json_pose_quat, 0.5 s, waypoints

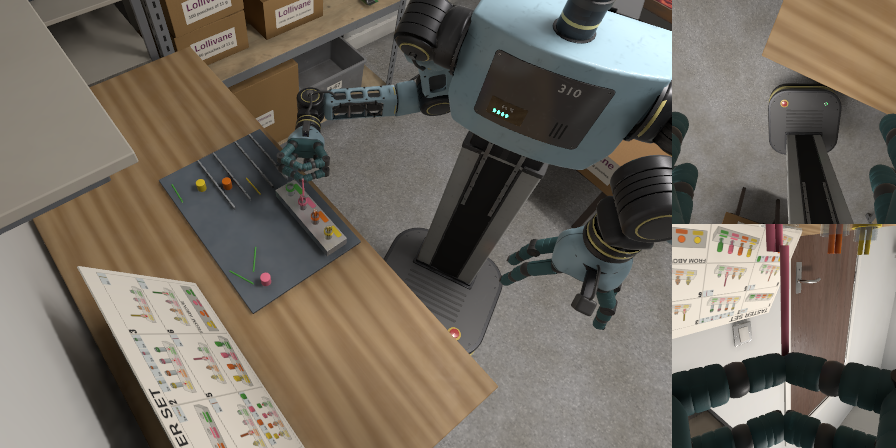R 305 -369 152, 91 42 0, -42 91 0, 0, tips 19 -5 108, 19 6 109, -19 5 108, -19 -5 108. L 434 127 370, 0 0 -100, 0 -100 0, 112, tips 19 66 131, 19 -66 131, -19 -66 131, -19 66 131. Base. Camera 830 -38 965, -48 -22 -85, -48 88 4
{"right": {"position": [0.305, -0.369, 0.152], "rotation": [0.690, -0.153, 0.691, 0.154], "gripper": 0.000, "thumb": [0.019, -0.005, 0.108], "index": [0.019, 0.006, 0.109], "middle": [-0.019, 0.005, 0.108], "ring": [-0.019, -0.005, 0.108]}, "left": {"position": [0.434, 0.127, 0.370], "rotation": [0.000, 1.000, 0.000, -0.001], "gripper": 0.112, "thumb": [0.019, 0.066, 0.131], "index": [0.019, -0.066, 0.131], "middle": [-0.019, -0.066, 0.131], "ring": [-0.019, 0.066, 0.131]}, "base": [0.000, 0.000, 0.000]}

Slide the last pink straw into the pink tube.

{"right": {"position": [0.306, -0.370, 0.138], "rotation": [0.689, -0.153, 0.691, 0.154], "thumb": [0.019, 0.005, 0.100], "index": [0.019, -0.011, 0.092], "middle": [-0.019, -0.010, 0.095], "ring": [-0.019, 0.010, 0.095]}}
